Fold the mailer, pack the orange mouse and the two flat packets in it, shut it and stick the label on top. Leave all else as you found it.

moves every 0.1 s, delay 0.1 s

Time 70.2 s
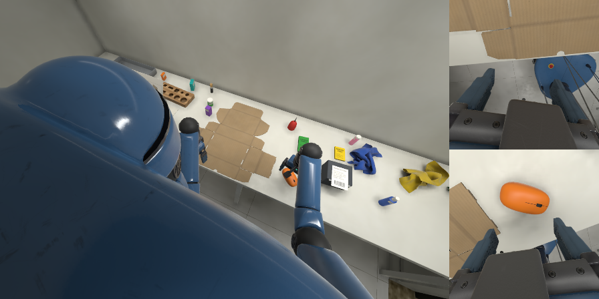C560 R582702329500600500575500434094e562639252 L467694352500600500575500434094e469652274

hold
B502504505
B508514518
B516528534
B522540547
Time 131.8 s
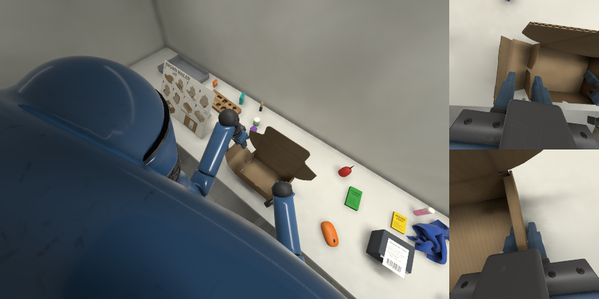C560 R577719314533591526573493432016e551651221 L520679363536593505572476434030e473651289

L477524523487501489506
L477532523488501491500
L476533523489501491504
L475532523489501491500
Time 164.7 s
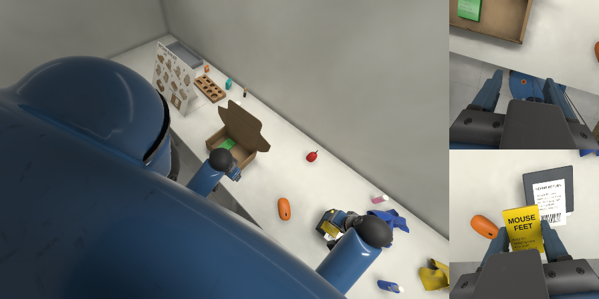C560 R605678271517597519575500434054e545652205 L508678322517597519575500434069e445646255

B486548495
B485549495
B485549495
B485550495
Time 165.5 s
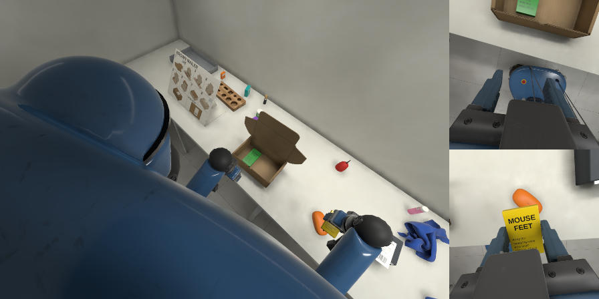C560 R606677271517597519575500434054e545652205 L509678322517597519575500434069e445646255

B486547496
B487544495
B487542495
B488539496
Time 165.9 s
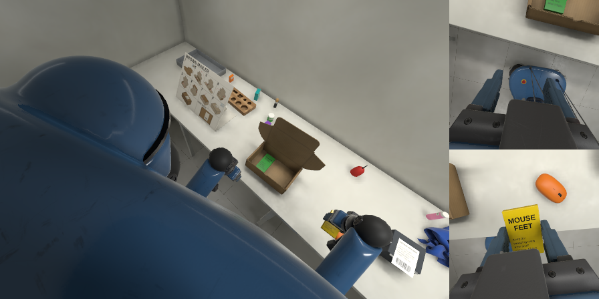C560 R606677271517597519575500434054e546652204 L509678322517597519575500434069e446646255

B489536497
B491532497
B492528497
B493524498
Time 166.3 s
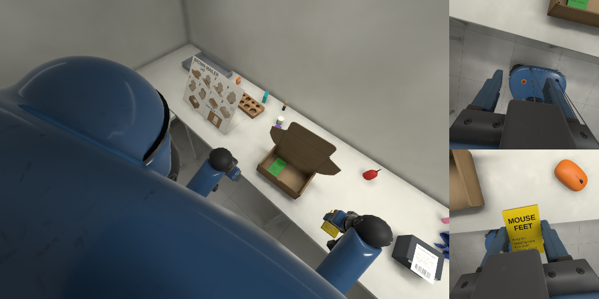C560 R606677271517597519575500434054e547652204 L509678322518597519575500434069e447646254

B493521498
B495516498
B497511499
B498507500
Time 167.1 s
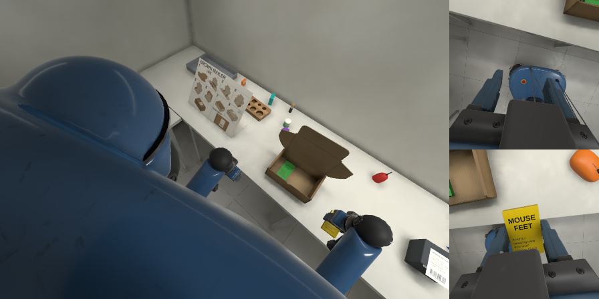C560 R605678271517597519575500434054e548652204 L509678322517597519575500434069e448646254

hold
hold
R499500500 L499501500
R500506500e500506500 L500506500e500506500
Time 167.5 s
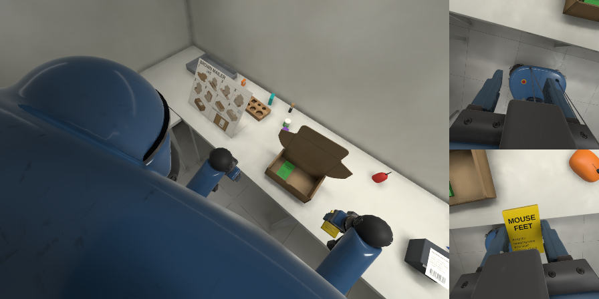C560 R605677271517597519575500434054e548652204 L509678322517597519575500434069e448646254

R501514500e500515500 L501514500e500515500
R500521500e500520500 L501520500e500520500
R500522500e499521499 L500522500e500520499
R500520500e500520500 L499520500e500520500
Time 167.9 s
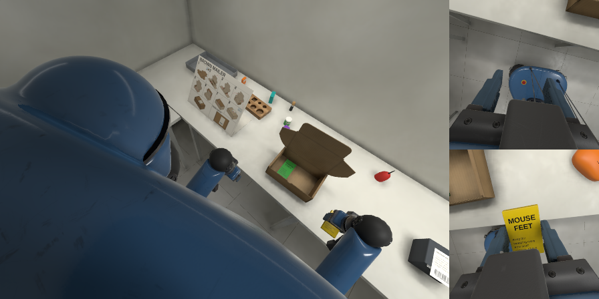C560 R605678271517597519575500434054e547652204 L509678322517597519575500434069e447646254

R500514500e501518501 L500514500e501518501
L500505500e501510501
R500500500
hold
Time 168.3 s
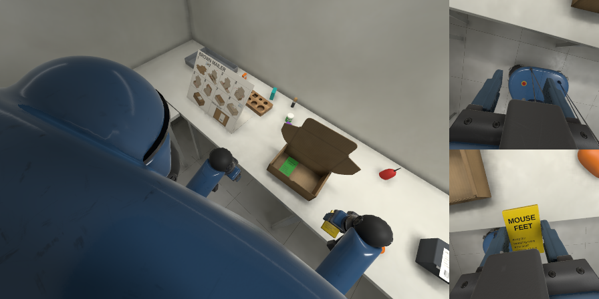C560 R605677271517597519575500434054e548652204 L509677322517597519575500434069e448646254

hold
hold
R494502520499500501500
R489504540
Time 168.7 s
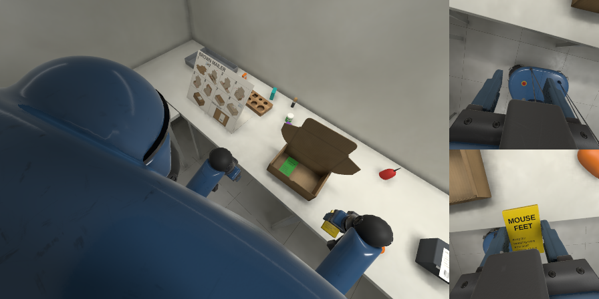C560 R605678272517597519575500434054e548652204 L509678322517597519575500434069e448646254

R488504547498500501500
R488503547498500502500
R487503546499500502500
R487504546499500502500
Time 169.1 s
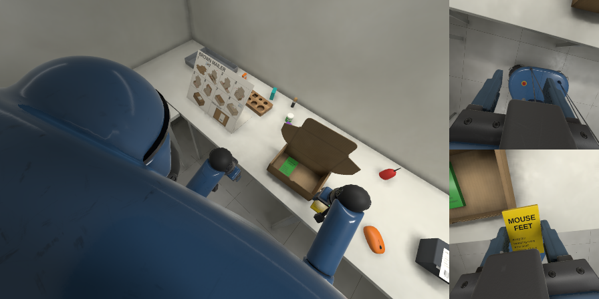C560 R600679293515598516575499434054e555651216 L509678322517597519575500434069e447646254

R487503546499500502500
R488503546499500502500
R488503546499500501500
R488503546499500501500
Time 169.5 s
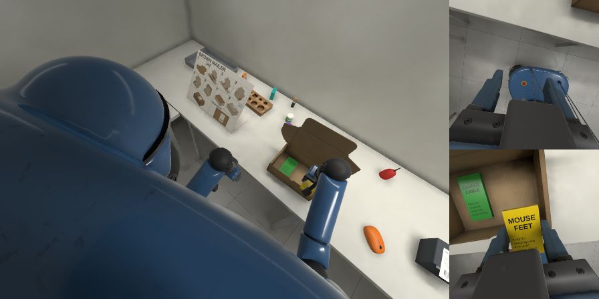C560 R593681316513598513575499434054e561646236 L509678322517597519575500434069e447646254

R487503546499500502500
R487503546499500502500
R488503546499500502500
R489503543499500501500
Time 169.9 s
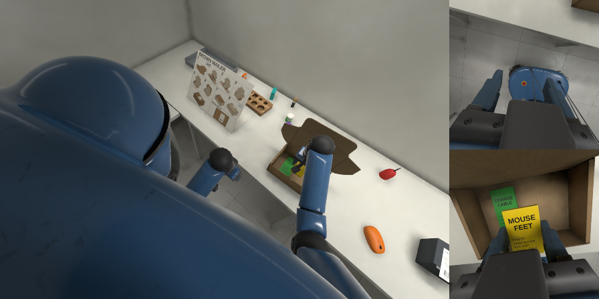C560 R588683337510599511575500433054e562638254 L509678322517597519575500434069e447646254

R493502526
R498500508
hold
hold
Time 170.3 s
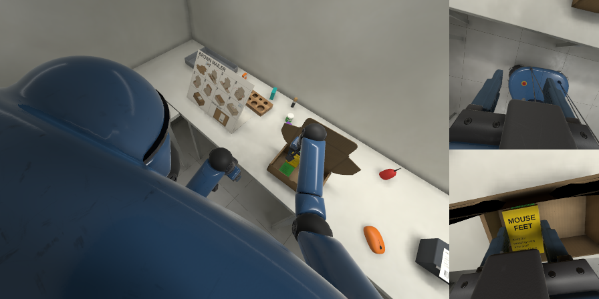C560 R586683344510599510575499433054e562633260 L509678322517597519575500434069e448646254

hold
hold
R499519500
R498537499
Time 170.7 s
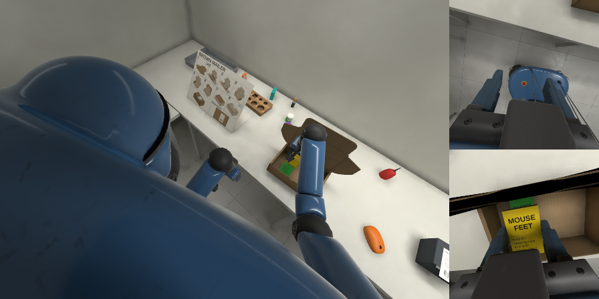C560 R586684344510599511575500433054e562634260 L509678322517597519575500434069e448646254

R498543498
R499540499
R500528499
R500514499500500500512
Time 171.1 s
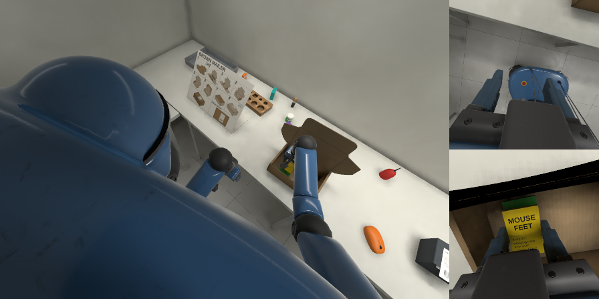C560 R585703343510599510575499433054e562634260 L509678322517597519575500434069e447646254

R500505500
hold
hold
hold
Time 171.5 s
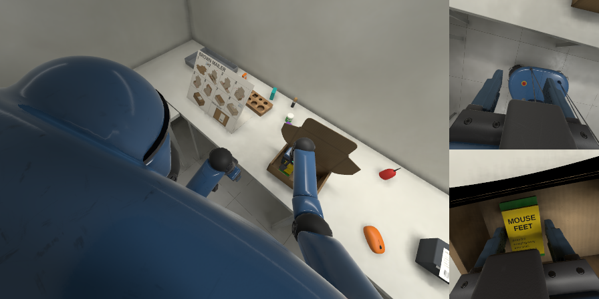C560 R585705343510599510575499433066e562633260 L509678322517597519575500434069e447646254

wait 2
R500479500
R500459500
R500452500
R502455496500499500503
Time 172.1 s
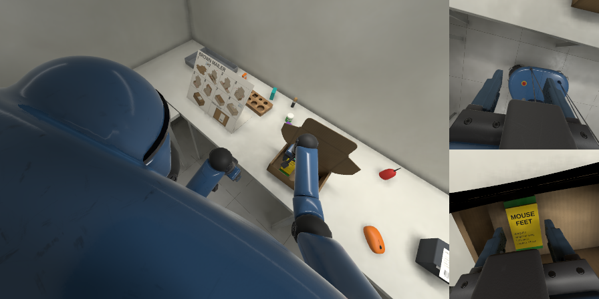C560 R585696343510599510575500433066e562634259 L509678322517597519575500434069e447646254

R513471483501496500500
R525491468501493500500
R531499461501492500500
R532499460501492500500
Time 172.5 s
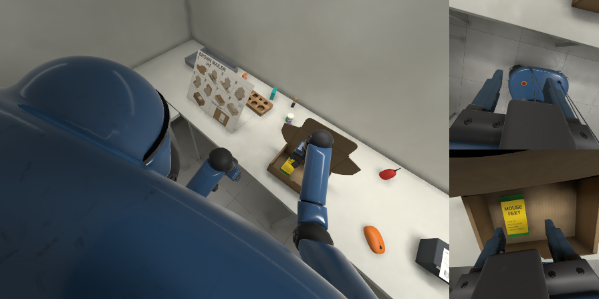C560 R591683336509599512578500438069e564638253 L509678322517597519575500434069e448646253

R532499461501491499500
R531499462501491499504
R530499462501492499500
R530499462501492499500
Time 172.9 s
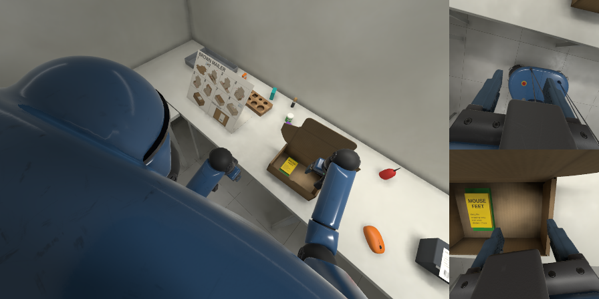C560 R605683319508598516586501449073e566644240 L509678322517597519575500434069e447646254

R531499461501492499500
R531499462501492499503
R531499462501491499500
R531498462501491499500
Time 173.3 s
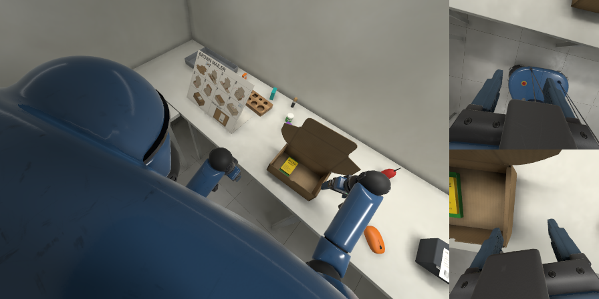C560 R620682300507598519593501462076e568647228 L509678322517597519575500434069e447646254

R531499461501492499500
R531499462501492500504
R530499462501491499500
R531498462502491499500
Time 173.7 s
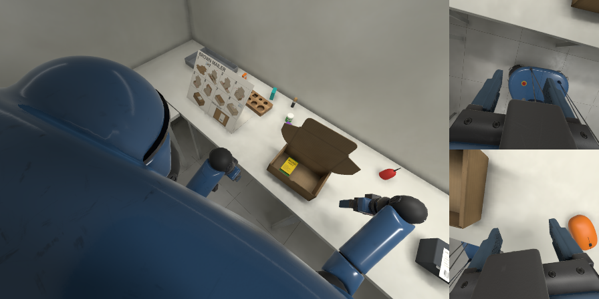C560 R633682284504597522596502473080e571648223 L509678322517597519575500434069e448646254

R531498461502492499500
R531499461501492499503
R530503462501492499500
R530506463501492499500
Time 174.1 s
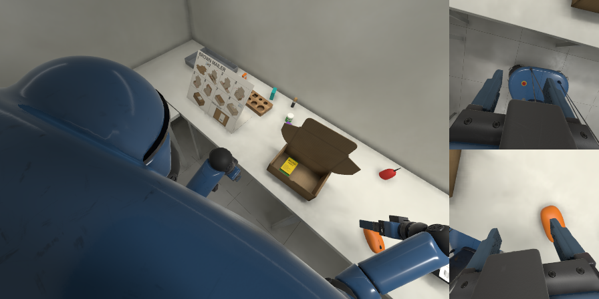C560 R648681265502597526599501488083e578647218 L509678322517597519575500434069e448646254

R530510463501492499500
R528512466501492499500
R517508479
R505502493500499500503
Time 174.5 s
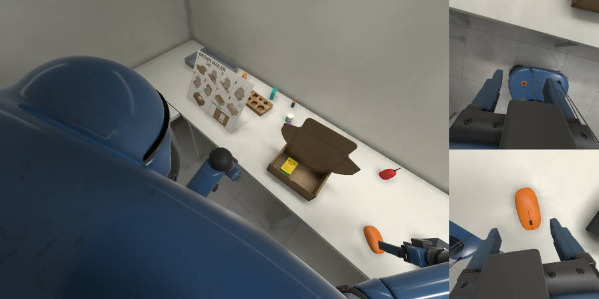C560 R661686250500596528600500500083e585645215 L509678322517597519575500434069e447646254

hold
hold
R499499501
R499500500499500500503
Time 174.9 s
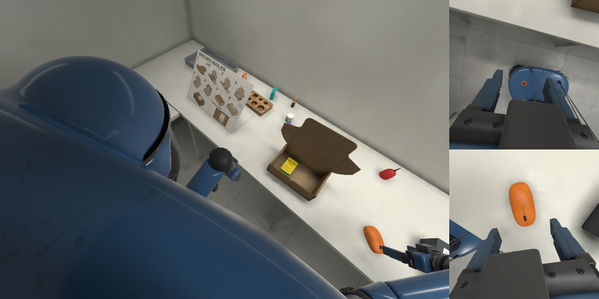C560 R661686249500596528600500500083e585645215 L509678322517597519575500434069e448646254

R500500500500500500503
R500500500500500500503
hold
hold
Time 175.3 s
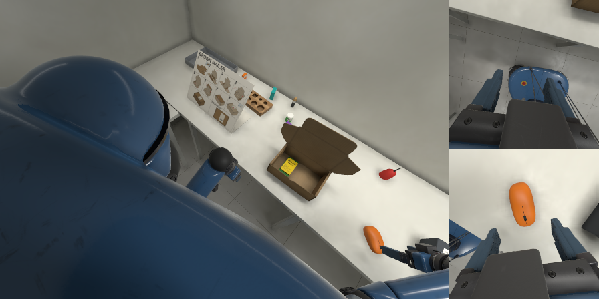C560 R661686249500596528600500500086e585645215 L509678322517597519575500434069e447646254

hold
hold
hold
R500509512500499500497
R499520523
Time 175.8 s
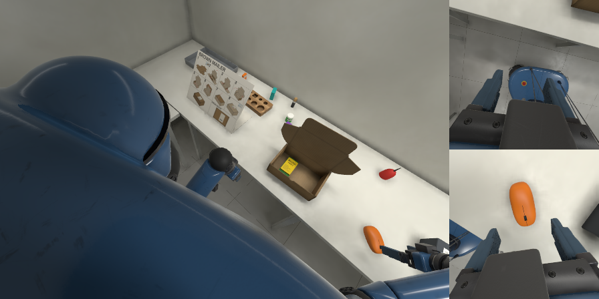C560 R661686250500596527600500500086e585645215 L509678322517597519575500434069e448646254

R499526523500499499500
R500529517
R500532508500499500497
R499532502
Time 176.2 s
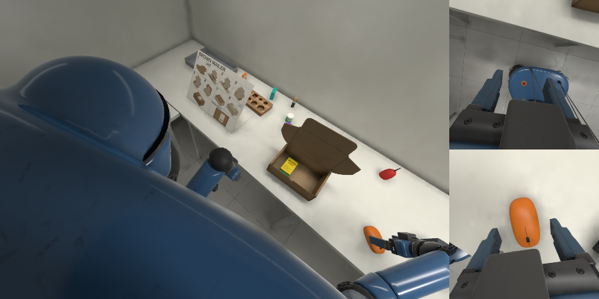C560 R661699259499596527600500502080e585644218 L509678322517597519575500434069e448646254

R499523499501500500497
R500513499
R500506500500500499497
hold
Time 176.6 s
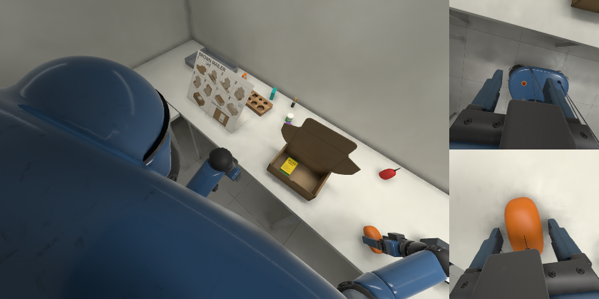C560 R661708259499596528600500502074e585644218 L509678322517597519575500434069e447646254

R500499500500500500497
hold
R500500500500500500497
hold
